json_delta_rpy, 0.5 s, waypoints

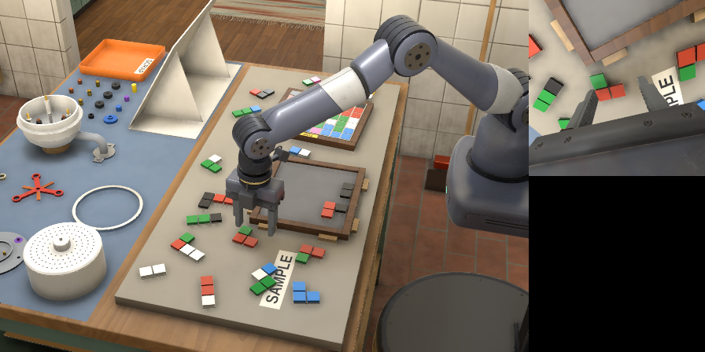R 561 369 67, 0 -1 -100, -99 16 0, 64. Base. Camera 261 1429 1035, 20 -77 -61, -97 -26 0

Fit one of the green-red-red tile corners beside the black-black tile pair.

{"arm": {"position": {"x": 19.0, "y": 14.4, "z": -10.3}, "rotation": {"roll": 0.2, "pitch": -0.2, "yaw": -1.8}}, "base": {"forward": -0.2, "left": 0.0, "turn_left": 0.0}}
